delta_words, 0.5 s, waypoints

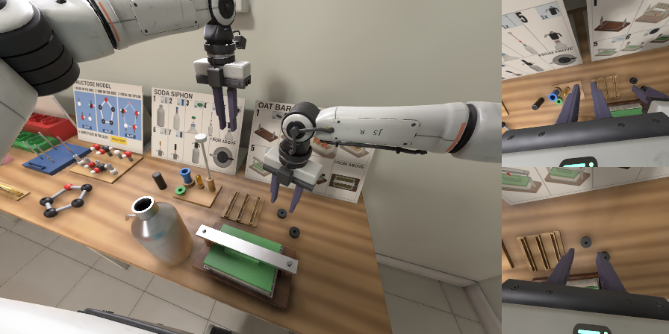R 95 413 289, 0 100 -1, 82 0 -57, 48. L -68 251 453, 0 100 0, 94 0 -35, 24. Base. Head 12 43. Camera 502, 0 68 73, 100 0 0

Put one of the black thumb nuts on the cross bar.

R right 8 down 49 away 10 ccw 15 L right 0
